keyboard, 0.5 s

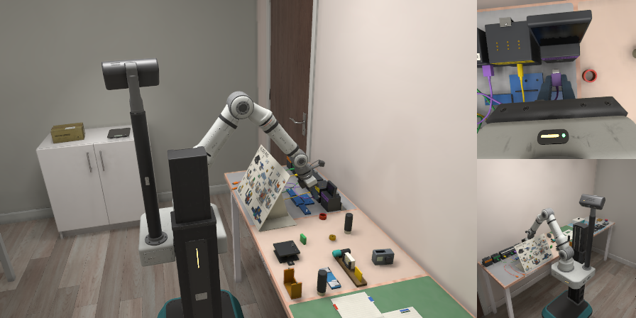R 337 825 1478, 39 91 10, 24 0 -97, 18. Base. Camera 900, -1 39 92, 100 3 0

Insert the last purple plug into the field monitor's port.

> d6 f20 s5 e1 x18
